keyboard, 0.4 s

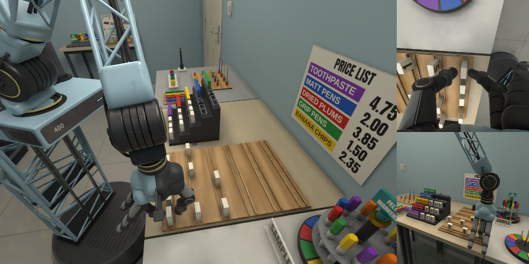R -93 464 270, 5 100 1, -99 6 -15, 22, tips 0 -24 176, 30 119 162, 0 21 178, -30 119 162. Base. Camera 525, -2 61 79, 100 3 0

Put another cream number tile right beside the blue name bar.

> f2 x1 thumb 0 1 0 index 0 -1 1
